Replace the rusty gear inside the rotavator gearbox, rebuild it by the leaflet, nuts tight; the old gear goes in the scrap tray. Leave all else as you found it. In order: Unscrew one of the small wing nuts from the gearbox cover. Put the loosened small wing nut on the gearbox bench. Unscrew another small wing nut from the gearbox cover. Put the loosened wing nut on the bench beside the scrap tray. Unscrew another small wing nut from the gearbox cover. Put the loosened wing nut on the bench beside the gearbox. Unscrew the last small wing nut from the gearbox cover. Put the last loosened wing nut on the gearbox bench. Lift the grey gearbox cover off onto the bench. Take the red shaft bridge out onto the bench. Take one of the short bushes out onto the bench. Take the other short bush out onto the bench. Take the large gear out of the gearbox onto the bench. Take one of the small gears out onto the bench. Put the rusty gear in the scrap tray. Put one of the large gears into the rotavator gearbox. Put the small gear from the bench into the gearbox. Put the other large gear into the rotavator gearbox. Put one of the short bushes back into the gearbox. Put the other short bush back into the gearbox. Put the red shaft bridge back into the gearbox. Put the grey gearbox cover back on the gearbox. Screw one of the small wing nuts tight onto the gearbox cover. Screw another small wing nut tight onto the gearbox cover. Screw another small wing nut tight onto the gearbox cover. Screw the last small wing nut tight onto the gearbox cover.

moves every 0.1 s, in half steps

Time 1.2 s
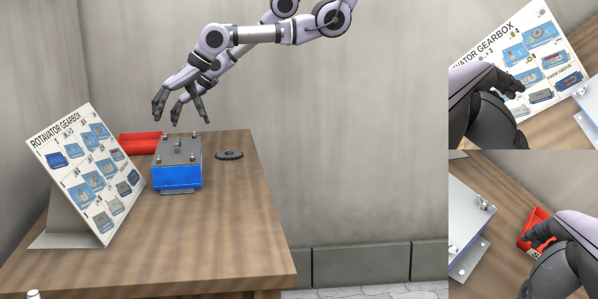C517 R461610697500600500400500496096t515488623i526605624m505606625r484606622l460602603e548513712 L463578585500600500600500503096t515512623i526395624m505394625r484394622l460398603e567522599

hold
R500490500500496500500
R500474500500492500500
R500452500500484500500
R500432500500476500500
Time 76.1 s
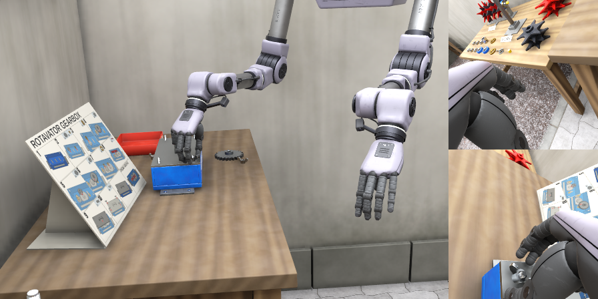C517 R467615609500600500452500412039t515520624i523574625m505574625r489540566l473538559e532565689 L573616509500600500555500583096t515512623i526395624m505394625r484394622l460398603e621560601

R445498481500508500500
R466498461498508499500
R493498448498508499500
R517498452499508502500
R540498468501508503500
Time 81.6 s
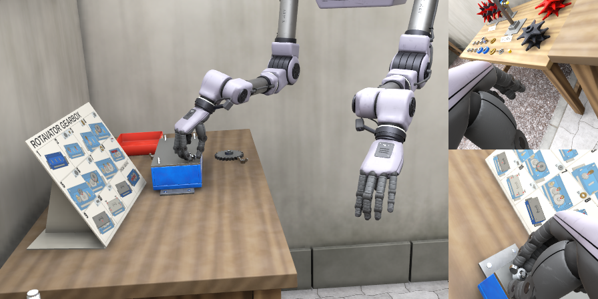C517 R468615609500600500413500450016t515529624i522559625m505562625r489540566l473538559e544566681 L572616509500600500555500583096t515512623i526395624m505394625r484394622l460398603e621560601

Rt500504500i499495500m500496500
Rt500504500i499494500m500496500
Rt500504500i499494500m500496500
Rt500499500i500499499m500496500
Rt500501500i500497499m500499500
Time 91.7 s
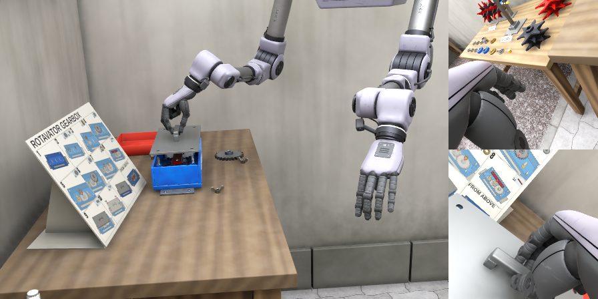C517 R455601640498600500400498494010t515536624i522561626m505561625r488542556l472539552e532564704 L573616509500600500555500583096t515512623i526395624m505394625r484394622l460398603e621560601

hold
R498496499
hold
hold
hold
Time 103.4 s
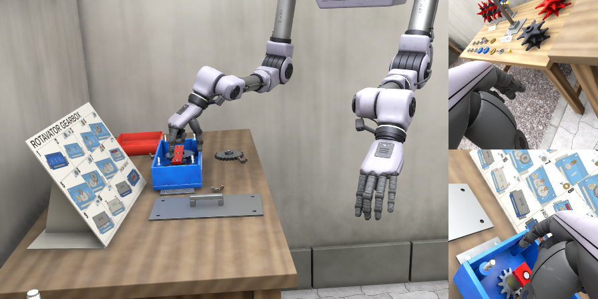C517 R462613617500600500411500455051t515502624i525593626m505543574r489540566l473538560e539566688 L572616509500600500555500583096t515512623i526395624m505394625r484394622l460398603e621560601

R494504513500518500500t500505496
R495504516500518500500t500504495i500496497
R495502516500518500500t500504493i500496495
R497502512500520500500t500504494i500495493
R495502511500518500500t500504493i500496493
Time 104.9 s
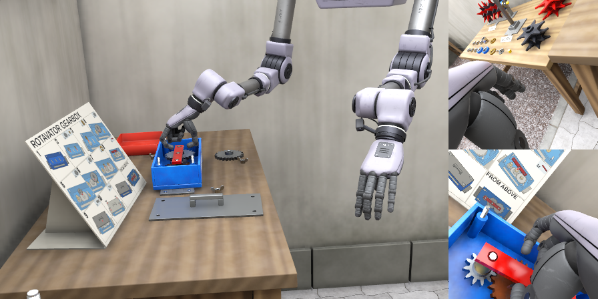C517 R457616631500600500400500505023t516520608i523573610m505543574r489540566l473538560e538566690 L572616509500600500555500583096t515512623i526395624m505394625r484394622l460398603e621560601

R481510552500520500500
R486508536500514500500
R495504516
R500502504
hold
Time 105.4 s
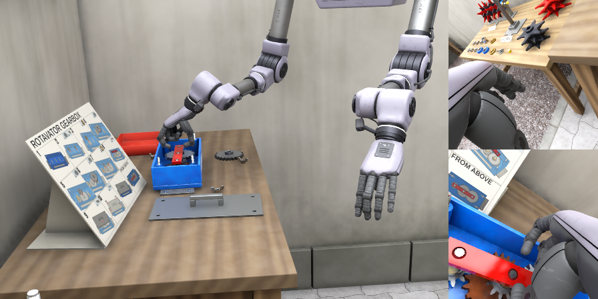C517 R454618639501600500401501516023t516520608i523573610m505543574r489540566l473538560e535565695 L572616509500600500555500583096t515512623i526395624m505394625r484394622l460398603e621560601

hold
R500516500
R501532498
R503534499
R501526498t500502500i500498500
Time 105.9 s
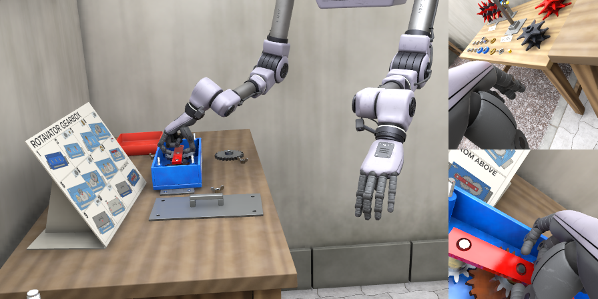C517 R454623639501600500401501516023t516520608i523573610m505543574r489540566l473538560e536566694 L572616509500600500555500583096t515512623i526395624m505394625r484394622l460398603e621560601

R500516500t500505500i500495500
hold
Ri500495500
Rt500502500i500495500
Ri500495500
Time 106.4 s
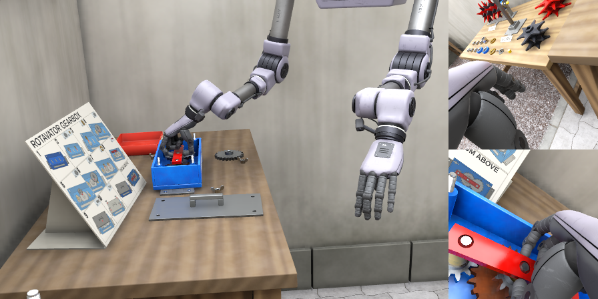C517 R454625639500600500401500516014t516525608i523565610m505543574r489540566l473538560e536566693 L572616509500600500555500583096t515512623i526395624m505394625r484394622l460398603e621560601

Rt500502500i500499500
Rt500500499i500498499
Rt500506498i499492496m500500498r500500498l500500498
Rt501511496i499487493m500500497r500500497
R500498500t501513496i499486493m500500497l500500497
R500492500t502514495i499486493m500500497r500500497
R500484500t502514495m500500497r500500497l500500498
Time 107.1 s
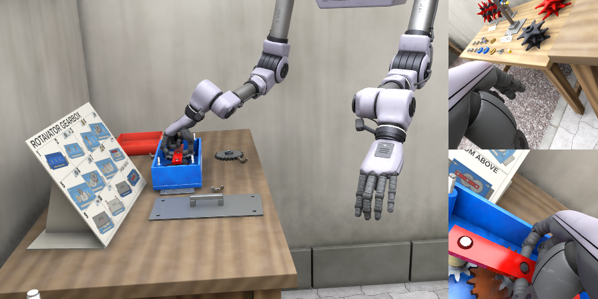C517 R454624639501600500401501516011t515527608i522563609m505543570r489540562l473538556e536566693 L572616509500600500555500583096t515512623i526395624m505394625r484394622l460398603e621560601

R500480500t502514495i499486493m500500497l500500498
R500480500m500500497r500500497l500500498
R500486500
R499492502m500500497r500501497l500501498
hold
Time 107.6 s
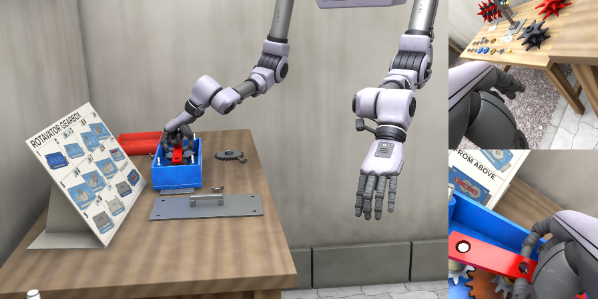C517 R454621639501600500401501516011t515527608i522563609m505543566r488541558l473538554e535566694 L572616509500600500555500583096t515512623i526395624m505394625r484394622l460398603e621560601

hold
R485490512499498502500m500501498r500501499l500501498
R468482524497496501500
R442472546498494499500
R420466565496490500500t502515494m500501499r500501499l500501499
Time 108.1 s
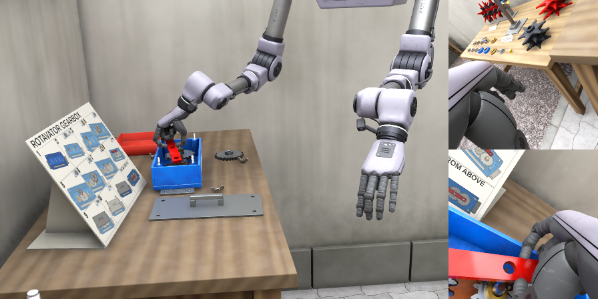C517 R446617643501600498401501512013t515526609i522563610m505544563r488542557l472539551e530564699 L573616509500600500555500583096t515512623i526395624m505394625r484394622l460398603e621560601

R402468577491482499500
R396482580488476497500
R400516573488478497500
R409552567489482498500
R432580549491486499500
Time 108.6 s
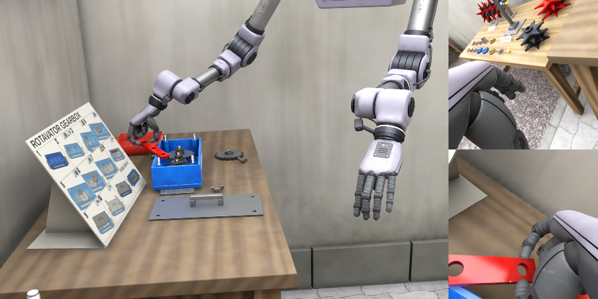C517 R422622661505599489400504493013t513526608i522563609m505545563r488543556l472540551e511552715 L572616510500600500555500583096t515512623i526395624m505394625r484394622l460398603e621560601

R444590538494492498500
R461580527496496500500
R477568516
R492550509
R499532502
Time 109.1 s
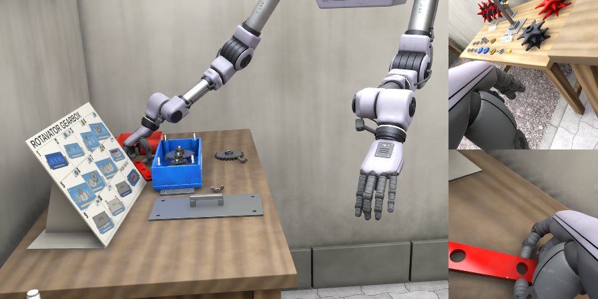C517 R415640666506599487401505490012t514527608i522563609m505545563r488543556l472540551e505553699 L573616509500600500555500583096t515512623i526395624m505394625r484394622l460398603e621560601

hold
hold
R500502500t504515494i499486494
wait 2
Rt503512496i499490496
Rt501504499i500496499
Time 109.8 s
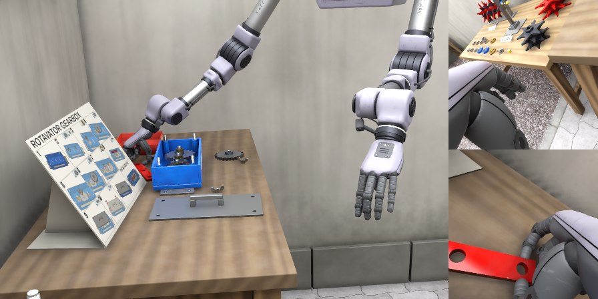C517 R415641666505599487401504490012t514526608i522563609m505545563r488543556l472540551e505553697 L572616509500600500555500583096t515512623i526395624m505394625r484394622l460398603e621560601

Rt500499500i500500499
Ri500501500
Rt500499500
Rt500499500i500501500
Rt500497500i500503500
Rt501493499i501509500m500499503r500499503l500499502
Rt502492500i501510501m500498507r500499505l500499504
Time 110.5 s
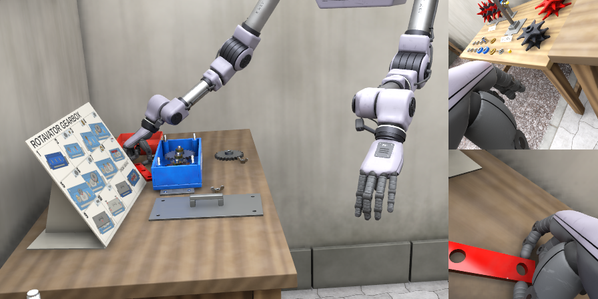C517 R415641666506599487401504490019t514522608i523567608m505545563r488543556l472540551e505553697 L572616509500600500555500583096t515512623i526395624m505394625r484394622l460398603e621560601

Ri501510501m500498507r500499505l500499505
Rt501500500m500499507r500499506l500499505
Rt500503500i500505501m500500505r500499505l500499504
R500498500i500502501m500501504r500499504l500499504
R502484501t500506500i500496500m500501500r500499501l500499501
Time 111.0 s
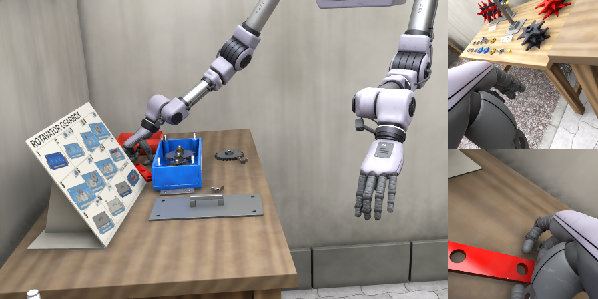C517 R415641666506599487401504490025t515519608i523575609m505543573r489541565l473538558e505553697 L572616509500600500555500583096t515512623i526395624m505394625r484394622l460398603e621560601

R503466499500498500500t501510498i499490498m500500497r500500497l500500498
R510442499502490501500t501513497i499486495r500500497
R519422496503484502500t500496500i500503501m500500502r500500502l500500501
R532408492504478500500t499491502
R544406488506472502500
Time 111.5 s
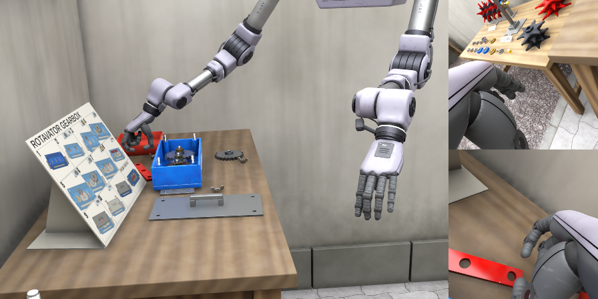C517 R419624665505599490402503480018t516523607i523570609m505543573r489540565l473538559e507550716 L572616509500600500555500583096t515512623i526395624m505394625r484394622l460398603e621560601

R564424479507460504500l500500501
R586448474507450507500t500499500
R598482473508448505500
R601506473508450505500
R587524476504464505500
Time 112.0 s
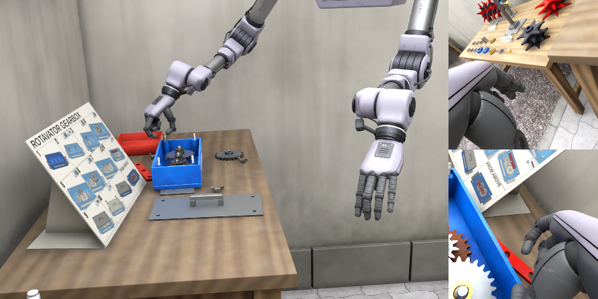C517 R441614659501600499418501442024t515520608i523573609m505544574r489540566l473538559e513545733 L572616509500600500555500583096t515512623i526395624m505394625r484394622l460398603e621560601

R569532482501480503500
R548530488500490500500
R529520492500494500500
R512510496
hold
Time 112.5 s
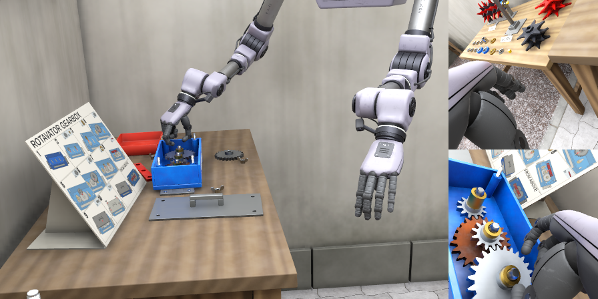C517 R452620656500600500425500434024t515520608i523573609m505544574r489540566l473538559e522550732 L572616509500600500555500583096t515512623i526395624m505394625r484394622l460398603e621560601

hold
hold
R500516500
R500530500
R501534498
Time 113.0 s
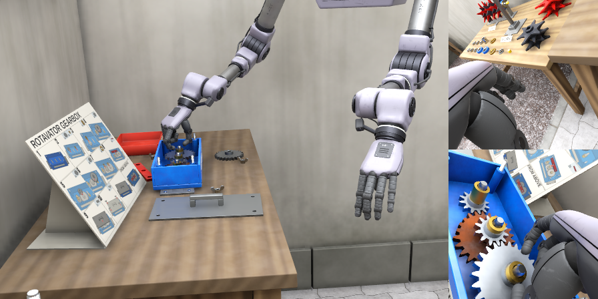C517 R453624656500600500425500434024t515520608i523573609m505544574r489540566l473538559e523551730 L572616509500600500555500583096t515512623i526395624m505394625r484394622l460398603e621560601

R500526500t500503500i500499500
R500516500t500506500i499495500
R500506500
Rt500503500i499495500
Ri499495500
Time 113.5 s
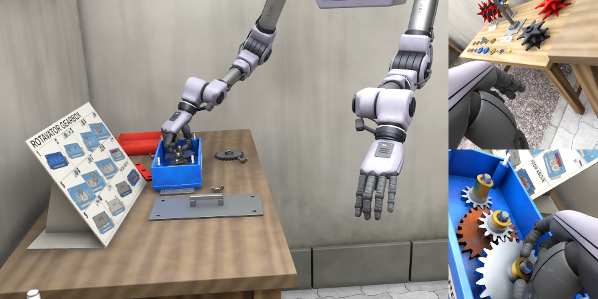C517 R453627656500600500425500434016t515525608i523568609m505544574r489540566l473538559e525553728 L572616509500600500555500583096t515512623i526395624m505394625r484394622l460398603e621560601

Rt500498500
Rt500496500i499495500
Ri499495500
Rt500501500i500499500
Rt501505499i500498498m500500498r500500498l500500498
Rm500500497r500500497
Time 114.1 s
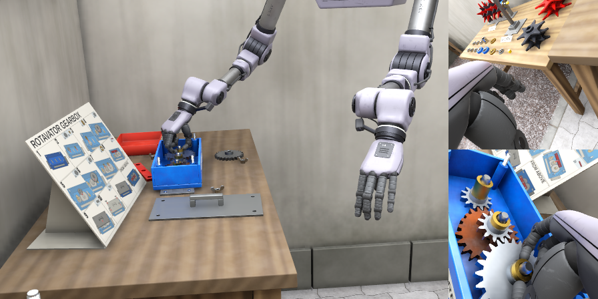C517 R452627656500600500425500434015t516524608i522563609m505544574r489540566l473538559e525553728 L572616509500600500555500583096t515512623i526395624m505394625r484394622l460398603e621560601

Ri500498499m500500497l500500497
Rt500502500i500497499m500500497r500500497
Rm500500497r500500497l500500498
R500498500m500500497l500501498
R500490500r500501498
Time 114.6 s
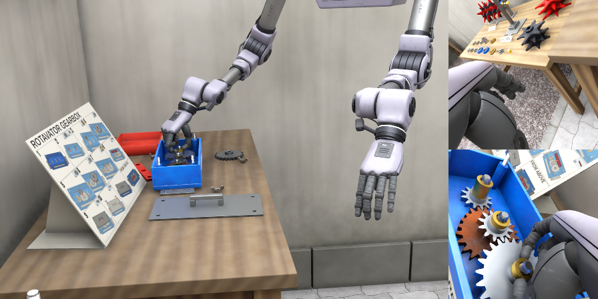C517 R453626656500600500425500434013t516525608i522564609m505544569r489540561l473538555e525553728 L572616509500600500555500583096t515512623i526395624m505394625r484394622l460398603e621560601

R500480500t500503499i500496499m500500498
R499472502i500496499r500501499l500501499
R499472502t500503499
R500484500t500503499i500496499r500500499
R500494500
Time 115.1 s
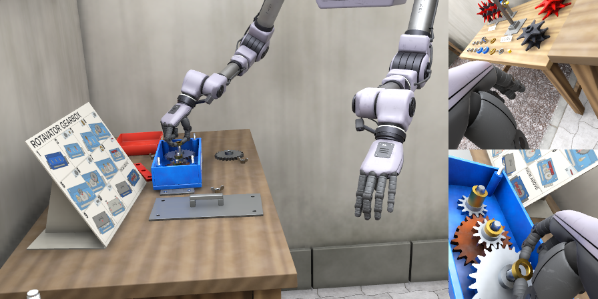C517 R452621656500600500425500434011t515526608i522562609m505544567r488541560l472539554e523550732 L572616509500600500555500583096t515512623i526395624m505394625r484394622l460398603e621560601

hold
Rt501503499
R503500499
R519496493500492500500
R541494488500482500500
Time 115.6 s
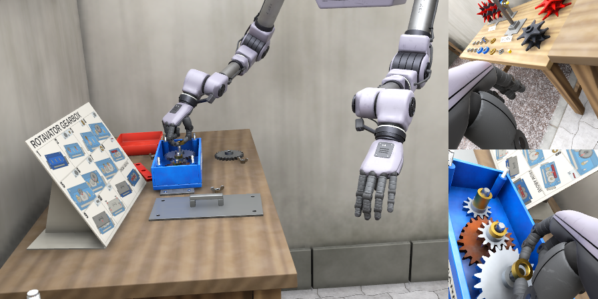C517 R455620655500600500428500431011t515527608i522562610m505544567r488541559l472539554e523550732 L572616509500600500555500583096t515512623i526395624m505394625r484394622l460398603e621560601

R570490481500472500500
R591486473500460500500
R599486471501444498500
R593490474499432497500
R585496476499418497500
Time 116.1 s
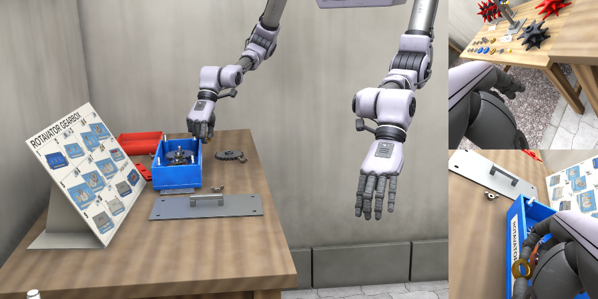C517 R479617649500600500468500405011t515527608i522562610m505544567r488541559l472539554e530550737 L572616509500600500555500583096t515512623i526395624m505394625r484394622l460398603e621560601

R579506477498414499500
R578522475498420499500
R580542476499432497500
R580564476499448497500
R576576478499462497500
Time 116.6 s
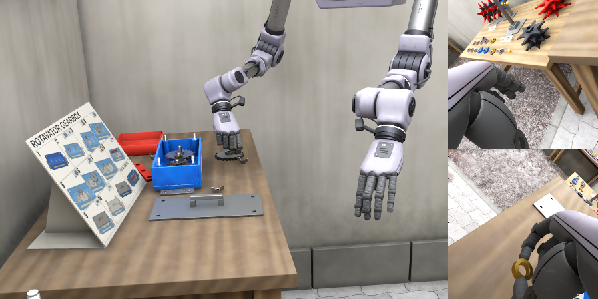C517 R500628643500600500528500404011t515527608i522562610m505544567r488541559l472539554e536556729 L572616509500600500555500583096t515512623i526395624m505394625r484394622l460398603e621560601

R556572484501476498500
R533562490500486500500
R512544496500494500500
R504530500
R500516500
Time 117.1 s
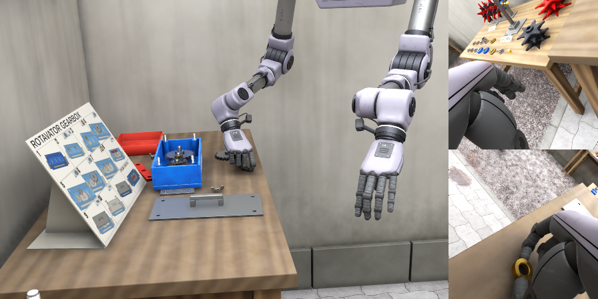C517 R506641641500600500537500407011t515527608i522562609m505544567r488541559l472539554e544562719 L572616509500600500555500583096t515512623i526395624m505394625r484394622l460398603e621560601

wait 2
Rt500502500i500497499
Rt500501500i500499500
R499502502t500499500i500501500
hold
Rt500498500i500501500
Ri500501500
Rt500496500i500504500
Rt500492502i501510501m500500502r500499502l500499502
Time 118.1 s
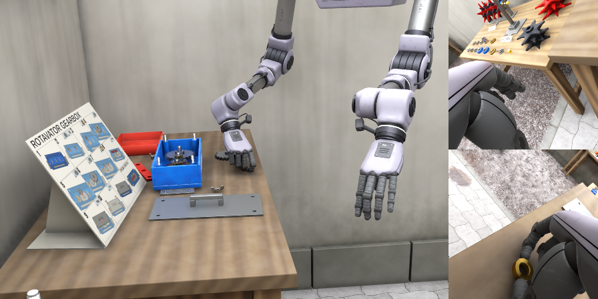C517 R506641641500600500537500407014t515525607i522564609m505544567r488541559l472539554e543562718 L572616509500600500555500583096t515512623i526395624m505394625r484394622l460398603e621560601

Rt500492501i501511501m500500505r500499504l500499503
Ri501509501m500500506r500499505l500499504
Ri500506501r500500504l500499503
R500502500t500500501i500502501m500500503r500500504l500499503
R500498500t500502500i500499500r500500502
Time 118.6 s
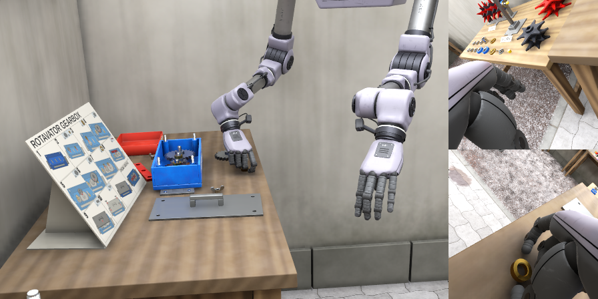C517 R506641641500600500537500407026t515518608i523574609m505544573r489540565l473538559e543562718 L572616509500600500555500583096t515512623i526395624m505394625r484394622l460398603e621560601

R497484501t500504500i500497500m500500498r500500498l500500499
R488466500t500504499i500496499m500500497l500500497
R466446497500498500500t500503500m500500497r500500497
R443434496t500499501i500501501m500500502r500500502l500500502
R423426493500498500500m500500503r500500503
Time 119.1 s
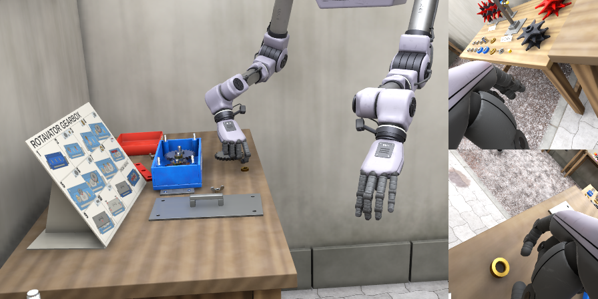C517 R500630641500600500538500407020t516522608i523570609m505544571r489540563l473537557e536559722 L573616509500600500555500583096t515512623i526395624m505394625r484394622l460398603e621560601

R414426492500496500500t500499500
R406436491500494500500
R396452492500494500500
R391478491500494500500
R389500490500494500500
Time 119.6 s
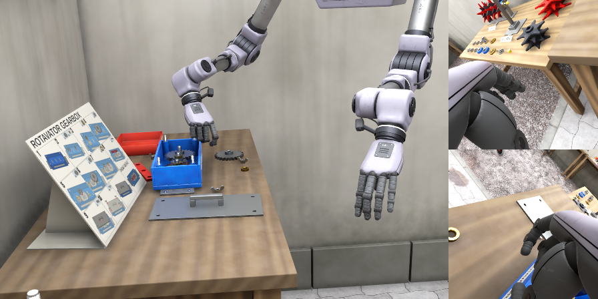C517 R474616639500600500542500409022t516521608i523572610m505544574r489540566l473538560e512551720 L572616510500600500555500583096t515512623i526395624m505394625r484394622l460398603e621560601

R398512491
R414516492500498500500
R441514495
R464510496
R484504499
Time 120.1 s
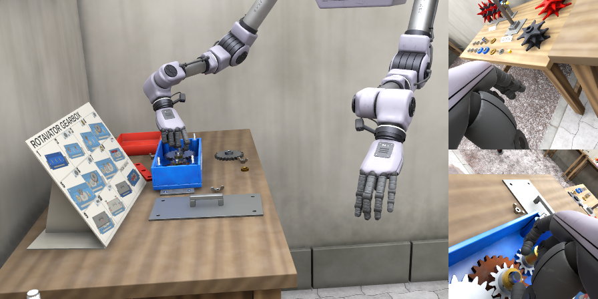C517 R454619637500600500544500410022t516521608i523572610m505544574r489540566l473538560e502550704 L572616509500600500555500583096t515512623i526395624m505394625r484394622l460398603e621560601

hold
hold
hold
R502518501
R502532501
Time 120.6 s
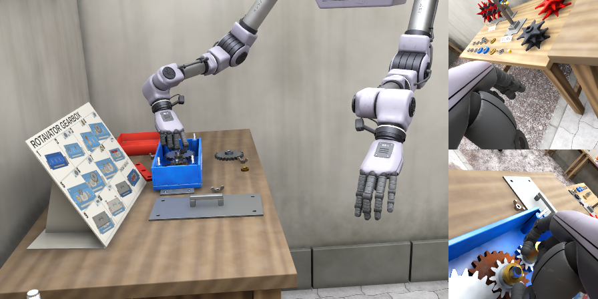C517 R453622637500600500544500410022t516521608i523572610m505544574r489540566l473538560e502550703 L572616509500600500555500583096t515512623i526395624m505394625r484394622l460398603e621560601

R501534498
R500526500t500502500i500498500
R500516500t500505500i500495500
hold
Ri500495500
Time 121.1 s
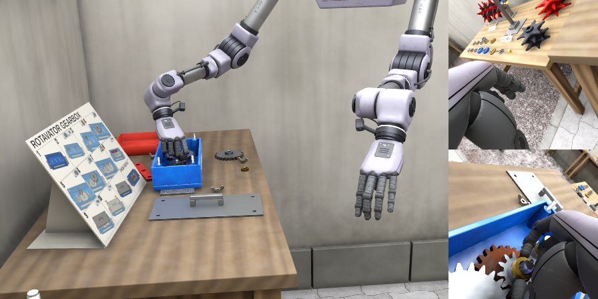C517 R454627637500600500544500410016t516525608i523568610m505544574r489540566l473538560e503551700 L572616509500600500555500583096t515512623i526395624m505394625r484394622l460398603e621560601

Rt500497500i500495500
Ri500495500
Rt500498500i500499500
Rt500503499i500498498m500500498r500500498l500500498
Rm500500497r500500497l500500497
Rt500504499i500497498m500500497r500500497
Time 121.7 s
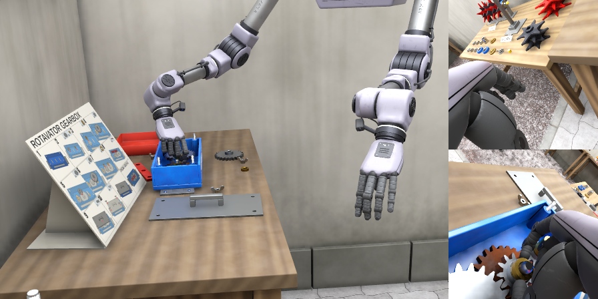C517 R454627637500600500544500410014t515525608i522564609m505544572r489540564l473538558e503551700 L572616509500600500555500583096t515512623i526395624m505394625r484394622l460398603e621560601

Rt500502500i500498500m500500497r500500497l500500498
Rm500500497l500501498
R500500500r500501498
R500490500i500497499
R500480500m500500499r500501499l500500499
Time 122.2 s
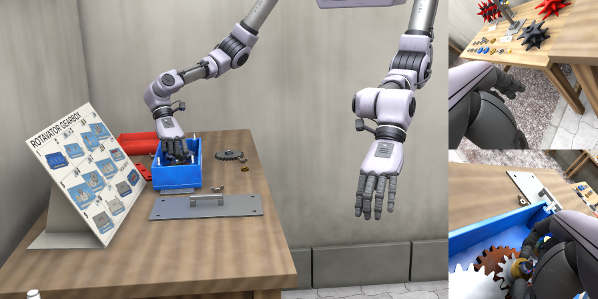C517 R454626637500600500544500410013t515525609i522564610m505544568r488541561l473538555e503551700 L572616509500600500555500583096t515512623i526395624m505394625r484394622l460398603e621560601

R498472499t501503499i500495498m500500499
R498472499i500496499r500500499
R500482500m500500499
Rt500503499l500501499
hold
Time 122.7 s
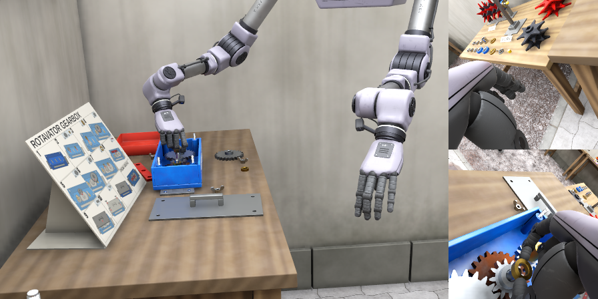C517 R454621637500600500544500410012t516526608i522562609m505544567r488541560l473539554e502550703 L572616509500600500555500583096t515512623i526395624m505394625r484394622l460398603e621560601

Rt500503499
R499498502
R502492516500498500500
R503484533
R505474558500498500500
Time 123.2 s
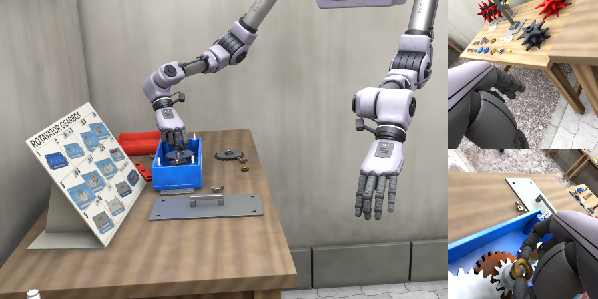C517 R454620639500600500545500411011t515527608i522562609m505544567r488541560l472539554e501548708 L572616509500600500555500583096t515512623i526395624m505394625r484394622l460398603e621560601

R506466580500496500500
R507464595500494500500
R509464604498492499500
R510474609499490497500
R509486611499486497500
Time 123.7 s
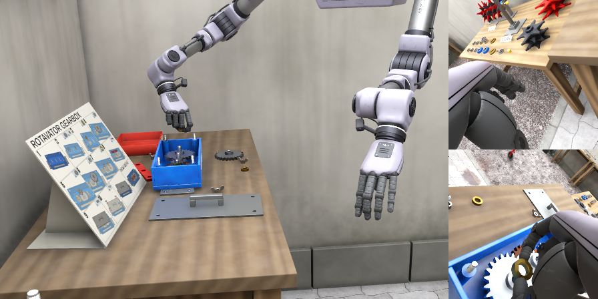C517 R456610665499600500550500414011t515527608i522562609m505544567r488541560l472539554e495527734 L572616509500600500555500583096t515512623i526395624m505394625r484394622l460398603e621560601

R510514606501486498500
R508542598500488500500
R507568588500490500500
R507580578
R507586566501496498500
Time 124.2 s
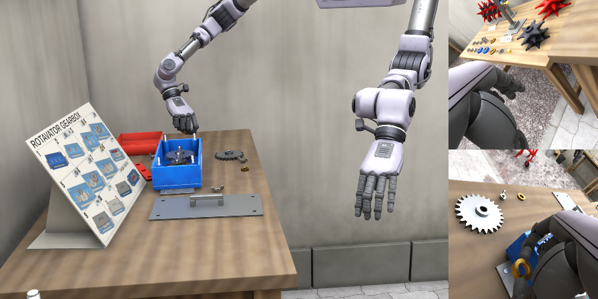C517 R458622690500600500558500419011t515527608i522562609m505544567r488541560l472539554e496524739 L572616509500600500555500583096t515512623i526395624m505394625r484394622l460398603e621560601

R507582559
R504570538500498500500
R501556520502498501500
R500540507
R499526502
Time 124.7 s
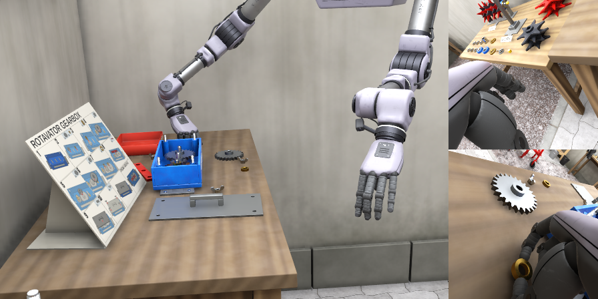C517 R459639700500600500560500420011t515527608i522562609m505544567r488541560l472539554e501538728 L572616509500600500555500583096t515512623i526395624m505394625r484394622l460398603e621560601

R500514500
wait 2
R500502500t500502500r500500499
Rt500501500i500499500r500500499
Rt500499500i500501500r500500501
Rr500500501
Rt500498500i500501500
